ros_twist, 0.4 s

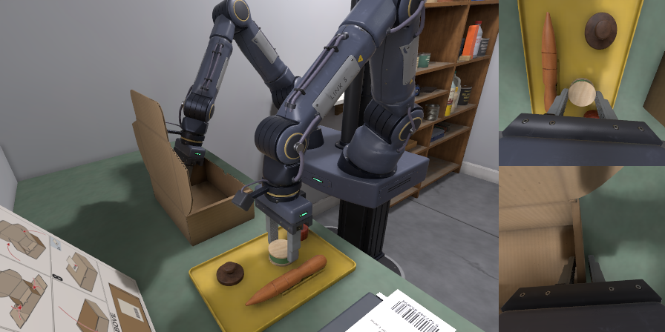R 544 -127 803, 39 0 -92, 1 -100 0, 24. L 488 271 811, 0 0 -100, 0 -100 0, 51. Base. Camera 768 624 1205, -47 -77 -43, -83 55 -6

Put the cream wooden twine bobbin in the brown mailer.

right_twist: {linear: {x: 0.000, y: 0.000, z: 0.029}, angular: {x: 0.00, y: 0.00, z: 0.00}}
right_gripper: {position: 0.024}
left_twist: {linear: {x: 0.001, y: 0.001, z: 0.030}, angular: {x: 0.00, y: 0.00, z: 0.00}}
left_gripper: {position: 0.041}
cmd_vel: {linear: {x: 0.000, y: 0.000}, angular: {z: 0.000}}
